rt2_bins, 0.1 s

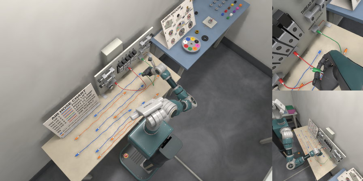R 417 -383 181, 37 66 -65, 32 -75 -58, 1, tips 17 35 106, 19 56 107, 7 45 63, -10 43 56, -22 42 51. Base. Camera -30 269 1702, 23 -31 -92, -73 -68 4

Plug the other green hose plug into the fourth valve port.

0 143 124 130 114 133 112 254 128 128 128 128 128 128 128 128 128 128 128 128 128 128 128 128 128 128
